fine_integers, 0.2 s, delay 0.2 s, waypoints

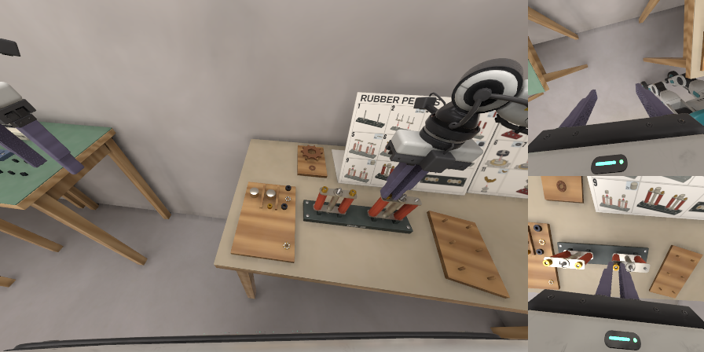R 410 -328 136, 0 0 -100, -23 -97 0, 15. L 433 453 229, 0 0 -100, -22 -98 0, 92. Base. Head -1 48. Camera 148 -1 498, 67 -1 -75, -2 -100 0
40952,-32794,13592,31188,-3604,-37,1465,43319,45325,22881,-31223,3445,-72,9192,0,0,0,-164,8416

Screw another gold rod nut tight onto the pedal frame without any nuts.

40940,-32809,13306,26654,-16669,-3,1,43358,45302,22872,-31182,3542,-22,9192,-34,-1,-3,-159,8418
